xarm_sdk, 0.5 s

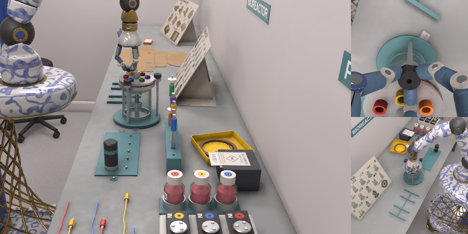R 403 208 191, -1 -1 -100, 99 12 -1, 20, tips 0 -18 146, 17 8 146, -14 10 146. Base. Camera 705 -1297 668, -7 91 -41, 100 9 3
arm.set_servo_cartesian([402.6, 207.8, 190.7, -179.5, 0.7, 97.1])
arm.set_gripper_position(120)
arm.move_thumb(0.0, -18.4, 146.2)
arm.move_index(16.7, 7.6, 145.6)
arm.move_middle(-14.4, 10.0, 145.8)
base.move(0.0, 0.0, 0.0)

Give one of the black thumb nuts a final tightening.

arm.set_servo_cartesian([402.5, 207.9, 191.1, -179.4, 0.7, 81.1])
arm.set_gripper_position(26)
arm.move_thumb(1.0, 8.6, 129.3)
arm.move_index(-17.2, -5.5, 121.6)
arm.move_middle(12.7, -15.2, 121.6)
base.move(0.2, -0.1, 0.0)
